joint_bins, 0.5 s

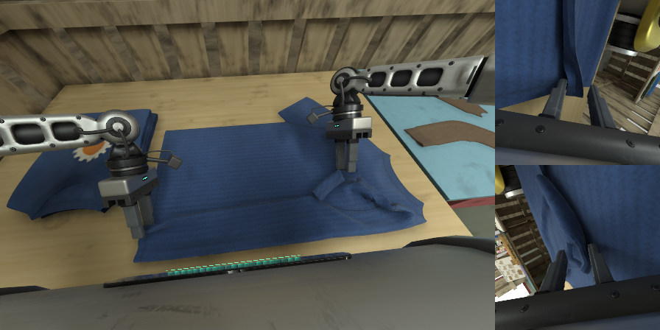R joints 91 50 -116 89 -60 104 -54, 317 -290 839, -74 0 -67, 67 0 -74, 32. L joints 85 54 -109 119 -63 92 -29, 212 209 838, -71 0 -71, -71 -1 71, 32. Torso joints 351. Base. Head -6 57. Camera 109 -7 1210, 54 -5 -84, -10 -99 0

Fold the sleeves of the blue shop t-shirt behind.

132 124 134 119 120 123 125 73 134 122 136 112 123 132 121 74 128 128 128 128 128 128
